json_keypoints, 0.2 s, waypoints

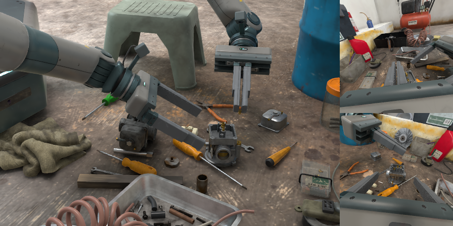R 700 154 87, 73 42 -54, 50 -87 0, 128. L 784 194 145, 35 -86 -36, -93 -38 0, 5. Camera 1064 -588 590, -44 75 -50, 86 51 1
{"right": {"points": [613.1, 103.5, 152.4, 663.2, 218.1, 87.4, 737.2, 90.0, 87.0]}, "left": {"points": [742.0, 297.5, 188.4, 772.5, 189.1, 145.0, 795.9, 198.6, 145.1]}}

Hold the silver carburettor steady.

{"right": {"points": [636.5, 117.1, 134.1, 686.5, 231.7, 69.1, 760.6, 103.6, 68.6]}, "left": {"points": [729.4, 300.2, 172.5, 758.7, 188.1, 139.6, 777.5, 194.9, 139.6]}}
